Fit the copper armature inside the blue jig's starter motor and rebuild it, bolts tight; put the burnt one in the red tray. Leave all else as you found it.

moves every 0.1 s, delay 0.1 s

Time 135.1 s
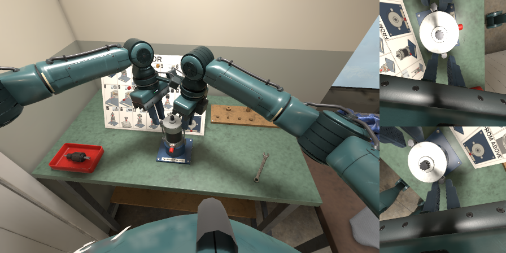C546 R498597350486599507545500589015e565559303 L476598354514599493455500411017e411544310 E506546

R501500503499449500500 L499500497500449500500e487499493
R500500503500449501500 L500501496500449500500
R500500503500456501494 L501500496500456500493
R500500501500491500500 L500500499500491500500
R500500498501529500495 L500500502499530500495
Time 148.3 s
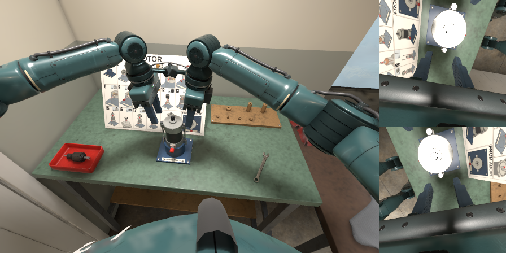C546 R500592351484599502511500599040e567554305 L475593354516599498489500401040e407542308 E506546

hold
hold
R498503500500488500487 L502503498500489500487
R496506501500476500475 L503506497500477501475
R495507501500472500500 L503508497500473501500
R496507501500474500500 L503508498500476500500e498500499
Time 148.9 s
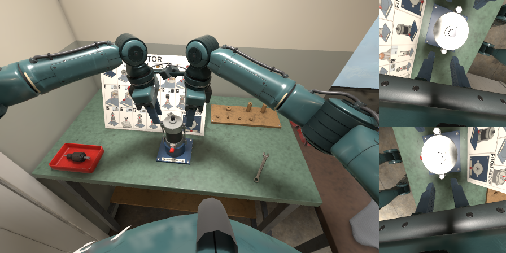C546 R499593351484599499493500600027e565553305 L475595353516599501505500400027e407543308 E506546

R498509501500483500500 L502509499500485500500
R499509501 L501508500
R500506500 L501506499
R500502500500500500485 L500502500500500500485
L500500500
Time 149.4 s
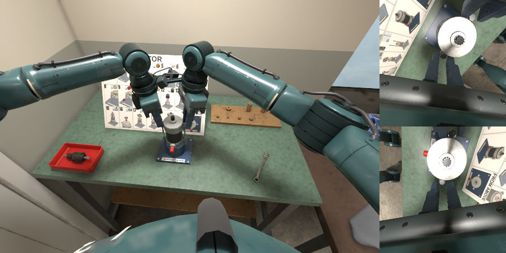C546 R498597351485599495468500595015e562554305 L476599352515599504528500404015e406544308 E506546

hold
R500500499
R500500499500504500500 L500500500500504500500
R500500498500524500500 L500500501500523500500
R500500497500545500500e512507497 L500500502500543500500
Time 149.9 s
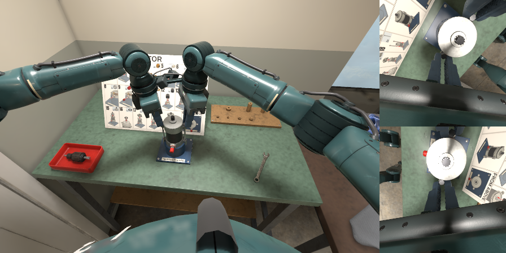C546 R498597351485599495470500595010e562554305 L476599352515599504526500404009e406544308 E506546

R500500497500553500500 L501500503500552500500
R500500497500548500510 L501500503500547500510
R500500499500515500505 L501500501500513499506
R500500501500477500500 L500500499500476500500
R501500502500459500500 L498500497501459500500e488498494
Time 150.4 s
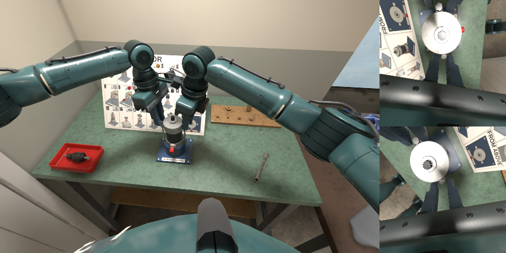C546 R498597350485599506538500592017e566558304 L476599354514599493462500408015e410545310 E506546

R502500503499456500500 L498500497501456500500
R501500503499456500500 L499500497500456500500
R500500503500462501494 L500500497500462500494
R500500501501495500500 L499500500500495500500
R500500497500531500495e511504499 L499500502499531500495e505497502
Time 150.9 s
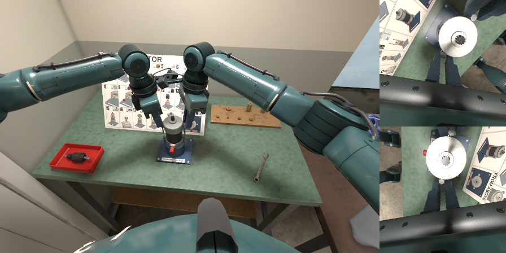C546 R498598352485599494463500593010e562554305 L476599352515599506536500407010e406545307 E506546

R500500496500548500495 L500500503499548500495
R500500496500551500500 L501500504500551500495
R499500496500552499500 L501500504500552500500
R499500497500545500510 L502500503500545500510
R500500500500508500500 L500500501500508500500e503497502
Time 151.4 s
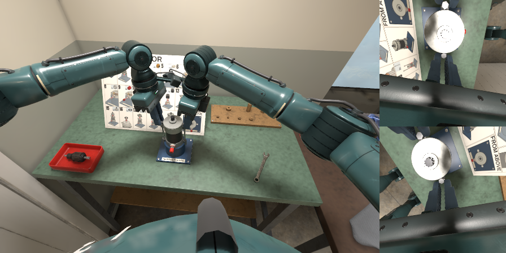C546 R498597350486599506540500592009e567557304 L476599354514599493460499408009e410544310 E506546

R501500502500470500506 L499500498501470500500
R500500503500453500500 L498500496501453500500
R500500503499449501500 L499500496500449500500
R500499504499449501500 L500500497500449500500e491499495
R500500504500455500494 L501500497500455500489
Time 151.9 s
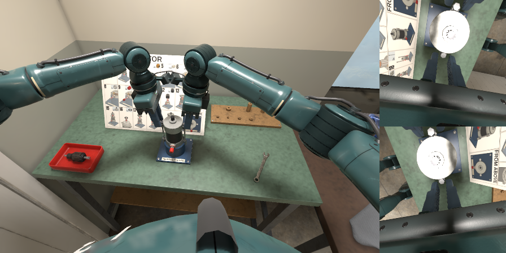C546 R498597351484599500499500600015e565556304 L476599353515599500501500400019e407544308 E506546

R500500501501491500500 L500500499500491500500
R500500497501529500495e511504499 L500500502500529500484
R500500496500548500495 L500500504500548500500
R500500496500551500500 L501500504500551500500e512498507
R499500496500551500500 L501500504500551500500e513497507
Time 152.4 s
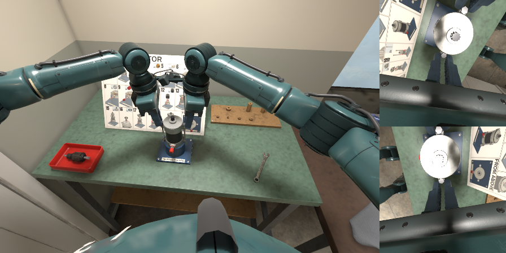C546 R498597351484599500502500600009e565555304 L475599353515599500498500400010e407544308 E506546

R498500497500545500510 L502500503500545500510e514499507
R499500500500509500500 L501500501500509500500
R501500502500470500505 L499500498500470499504
R502501503499452500500 L498501496500452500500e486500493
R501500504499450500500 L499500496500449500500e488498494
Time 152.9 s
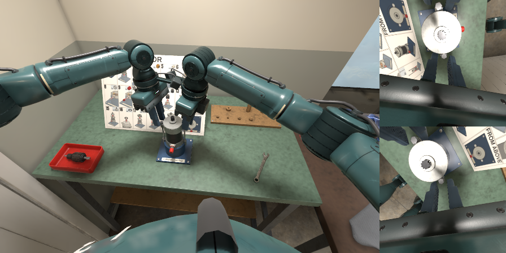C546 R498598350485599506535500594015e567557304 L476599354515599494464500407016e410545310 E506546

R499500504500449501500 L500500496500449500500e490497495
R499500503500455501493 L500500497500456500494
R500500500500491500500 L500500500500491500500
R501499497500530499495 L500500502500529500495
R500500496501548500495 L500500503500548500495
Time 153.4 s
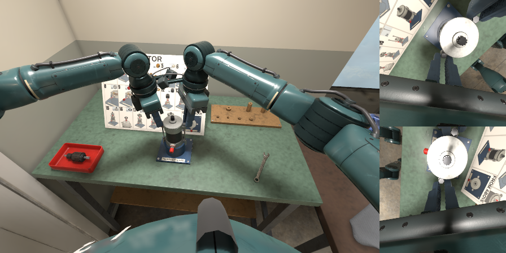C546 R498597351485599495468500595010e563553305 L476599352515599505532500405010e406543307 E506546

R499500496501551500500e512506497 L501500504500551500495
R498499496500551500500 L501500504500551500500
R498499497500544500510 L502500503500545500510
R499500500500508500500 L501500500500509500500e503496502
R501500502499470501503 L499500498500470500503
